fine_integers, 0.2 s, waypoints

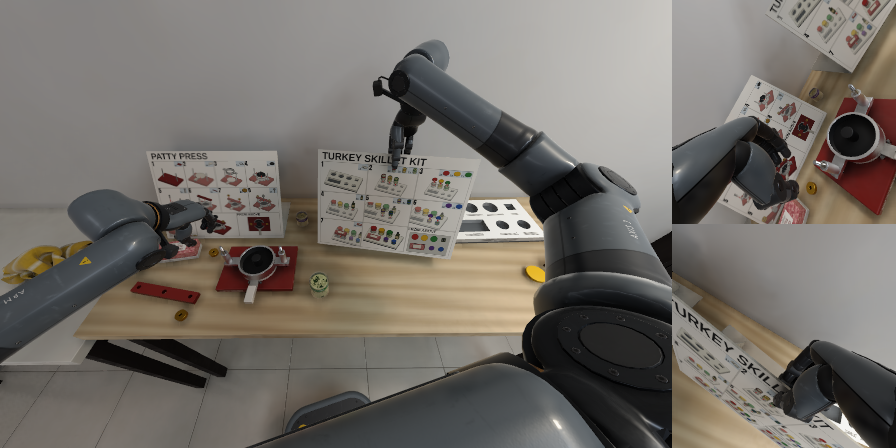R 594 -313 305, -45 19 -87, 80 -34 -49, 0, tips 17 38 123, 24 51 125, 6 51 124, -13 42 57. L 570 218 201, 20 18 -96, -79 61 -5, 32, tips 16 -23 123, 26 -71 124, 6 -71 124, -13 -40 67. Base. Camera 127 -21 644, 65 -18 -74, -27 -96 0
59354,-31347,30488,-22463,-14839,3819,0,1675,3755,12300,2385,5126,12451,560,5055,12379,-1347,4205,5705,56961,21812,20066,-12762,25810,1120,3195,1633,-2262,12333,2569,-7068,12436,560,-7145,12406,-1312,-4035,6666,0,0,0

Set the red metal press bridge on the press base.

60167,-30740,28669,-22430,-14940,3856,0,2074,6768,10857,2286,3434,11646,560,3692,11588,-1331,4168,5727,56902,21799,20096,-12760,25812,1110,3192,1643,-2210,12302,2563,-7116,12437,560,-7147,12403,-1317,-4045,6632,-11,0,-5
